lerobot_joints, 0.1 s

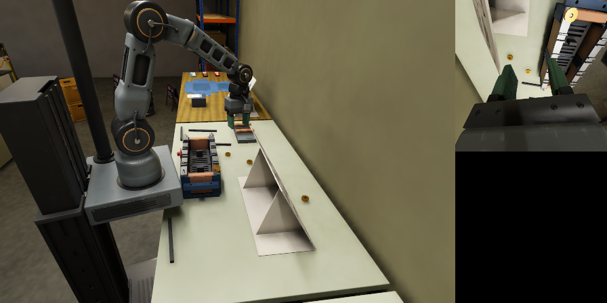R joints -10 9 115 -2 55 97, 441 59 297, 1 -3 -100, -100 -7 0, 52. Torso joints 579. Base. Camera 97 -736 682, 30 80 -51, 94 -35 2
{"j1.pos": -9.6, "j2.pos": 9.5, "j3.pos": 115.1, "j4.pos": -1.8, "j5.pos": 55.4, "j6.pos": 96.9, "grip.pos": 55, "t1.pos": 578.8, "forward.pos": 0.0, "left.pos": 0.0, "turn_left.pos": 0.0}

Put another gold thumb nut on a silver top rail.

{"j1.pos": -12.6, "j2.pos": 14.8, "j3.pos": 108.1, "j4.pos": -1.2, "j5.pos": 56.8, "j6.pos": 90.0, "grip.pos": 55, "t1.pos": 578.8, "forward.pos": 0.0, "left.pos": 0.0, "turn_left.pos": 0.0}
